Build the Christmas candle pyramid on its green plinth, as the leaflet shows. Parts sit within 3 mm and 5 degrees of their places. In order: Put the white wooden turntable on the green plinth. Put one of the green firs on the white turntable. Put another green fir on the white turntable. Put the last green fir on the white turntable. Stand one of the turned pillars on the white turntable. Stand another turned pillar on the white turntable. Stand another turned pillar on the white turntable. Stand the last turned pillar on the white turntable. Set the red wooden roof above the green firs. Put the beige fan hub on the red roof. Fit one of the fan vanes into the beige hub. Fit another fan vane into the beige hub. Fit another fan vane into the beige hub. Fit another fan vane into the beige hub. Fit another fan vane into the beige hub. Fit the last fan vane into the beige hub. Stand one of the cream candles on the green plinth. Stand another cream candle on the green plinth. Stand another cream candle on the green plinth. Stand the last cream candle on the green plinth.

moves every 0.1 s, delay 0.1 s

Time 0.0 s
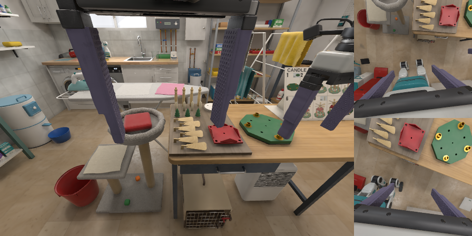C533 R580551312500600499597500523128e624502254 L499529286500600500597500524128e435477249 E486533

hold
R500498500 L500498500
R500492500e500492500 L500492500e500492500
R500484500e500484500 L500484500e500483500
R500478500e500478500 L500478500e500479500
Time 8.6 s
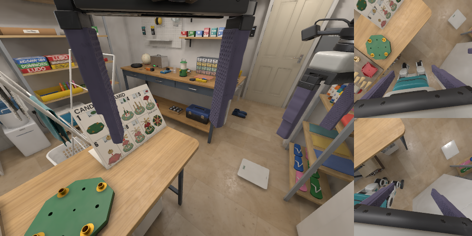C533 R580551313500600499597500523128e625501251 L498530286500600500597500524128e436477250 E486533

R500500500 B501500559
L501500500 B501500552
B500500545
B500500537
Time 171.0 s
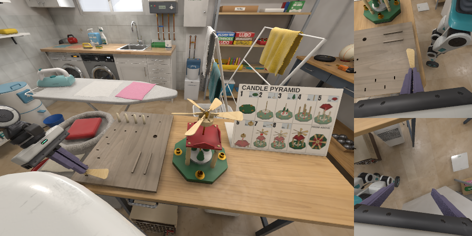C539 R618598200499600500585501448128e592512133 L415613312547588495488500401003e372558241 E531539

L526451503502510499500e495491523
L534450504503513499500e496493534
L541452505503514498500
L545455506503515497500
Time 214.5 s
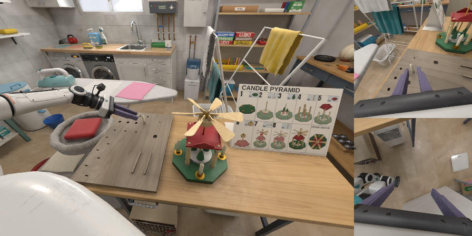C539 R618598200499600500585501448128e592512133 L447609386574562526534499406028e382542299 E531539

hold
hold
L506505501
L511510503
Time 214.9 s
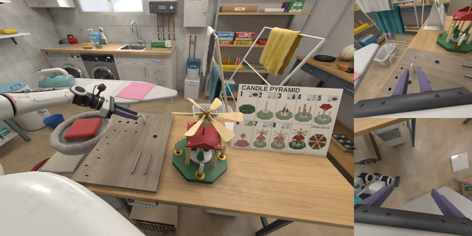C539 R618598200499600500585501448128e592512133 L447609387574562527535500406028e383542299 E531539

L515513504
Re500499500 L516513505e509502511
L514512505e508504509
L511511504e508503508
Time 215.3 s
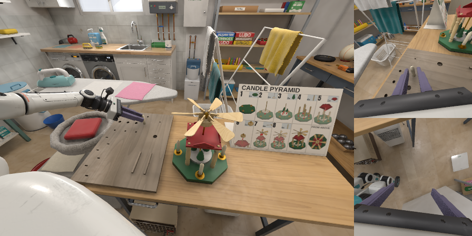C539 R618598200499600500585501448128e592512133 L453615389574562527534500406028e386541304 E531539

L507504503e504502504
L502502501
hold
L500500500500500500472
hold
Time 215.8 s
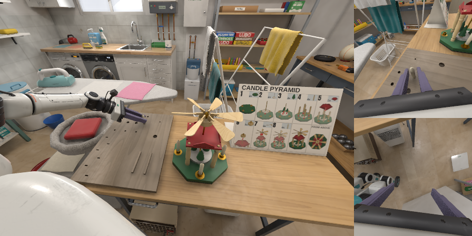C539 R618598200499600500585501448128e592512133 L456617390574562527534500406028e388542306 E531539

hold
hold
hold
hold
hold
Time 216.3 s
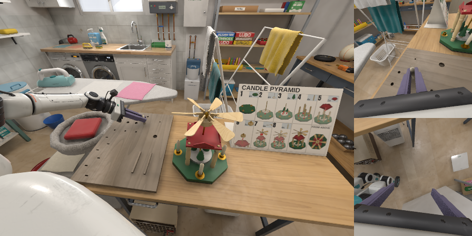C539 R618598200499600500585501448128e592512133 L456617390574562527534500406012e388542306 E531539

hold
L500491500
L502481499500501500500
L513474494500504500500
L525473488500508500500
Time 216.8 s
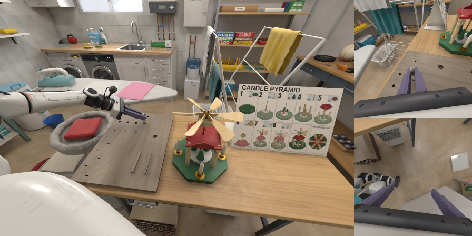C539 R618598200499600500585501448128e592512133 L457612389574562526533500406012e387542305 E531539

L541475482499513500500
L553479478499517500500
L558485476500520500500
L559491474500521499500e528495525
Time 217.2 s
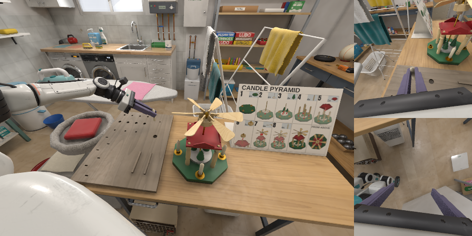C539 R618598200499600500585501448128e592512133 L476601381577563510512500401012e390540308 E531539

L560496474500521499500e534495527
L560500475500521500500e539501529
Re500503500 L559504475500520500500e542511526
Re500500500 L557507475500519500500e544517523
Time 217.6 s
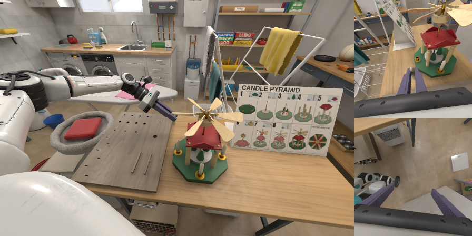C539 R618598200499600500585501448128e592512133 L502600370576562484480500402012e405539320 E531539

L555509476500516500500e546517520
L551510479500513500500e544513515
L539509485500508500500e533508509
L525507491500503500500e520507505
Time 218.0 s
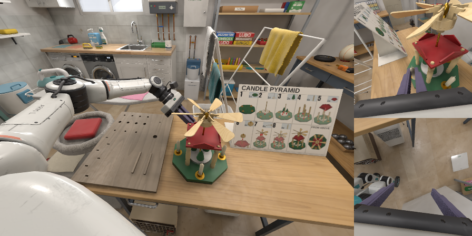C539 R618599200499600500585501448128e592512133 L526605360570562466457499410012e425546329 E531539

L512504496
hold
hold
hold
hold
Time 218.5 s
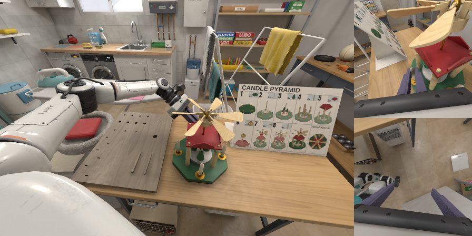C539 R618598200499600500585501448128e592512133 L530606358570562466457499410012e430548330 E531539

L499502500501499499500
L499504500
L500505500
L500505500
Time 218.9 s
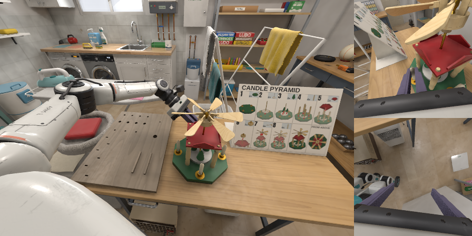C539 R618598200499600500585501448128e592512133 L530607358571562467457500410012e429548330 E531539

L500506500
L500506500
L500505500
L500505500
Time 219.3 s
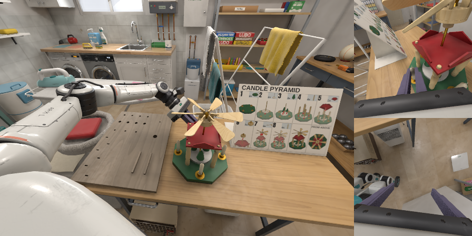C539 R618598200499600500585501448128e592512133 L530609358571562467457500410012e429550330 E531539

L500505500
L500504500
hold
hold
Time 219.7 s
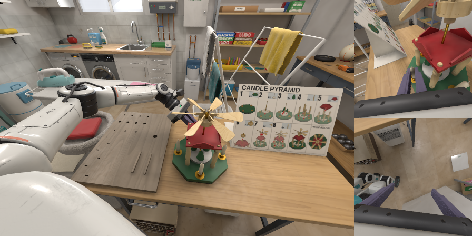C539 R618598200499600500585501448128e592512133 L530611358571562467457500410012e430551330 E531539

hold
L500500500500500500516
hold
hold
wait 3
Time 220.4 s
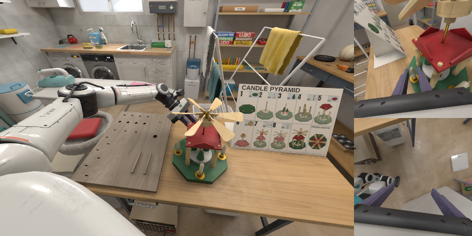C539 R618598200499600500585501448128e592512133 L530611358571562467457500410028e430551330 E531539

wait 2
L494495503
L487488506
L480482509
L476479511
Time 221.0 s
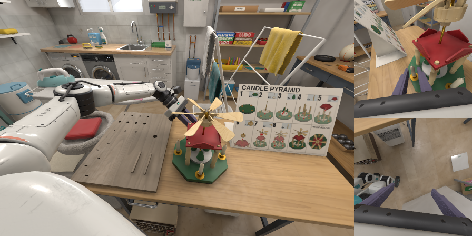C539 R618598200499600500585501448128e592512133 L526608360571562467457500409028e428550330 E531539

L474478513
L474478513e490488498
L474477513
L476478511
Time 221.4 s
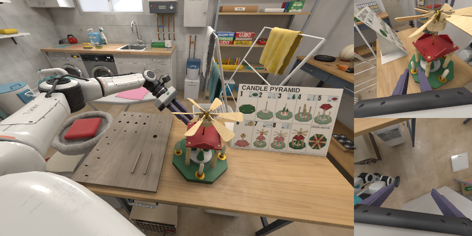C539 R618598200499600500585501448128e592512133 L515598365571562467458500409028e422546329 E531539

L480483509
L486488507
L493494504
hold
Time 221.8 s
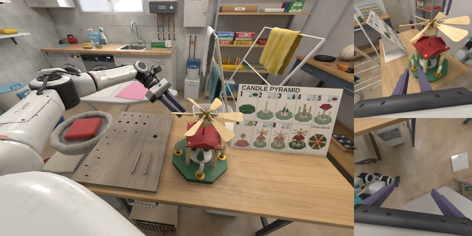C539 R618598200499600500585501448128e592512133 L507591369571562467458500409028e420543328 E531539

hold
hold
hold
hold
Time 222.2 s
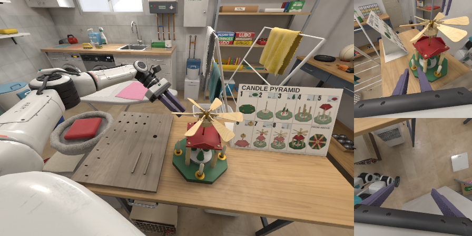C539 R618598200499600500585501448128e592512133 L507591369571562467457500410028e420543328 E531539

hold
hold
hold
hold
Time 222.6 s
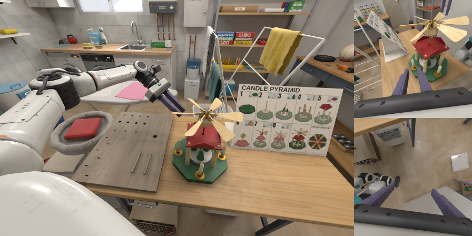C539 R618598200499600500585501448128e592512133 L507591369571562467457500410028e420543328 E531539

done
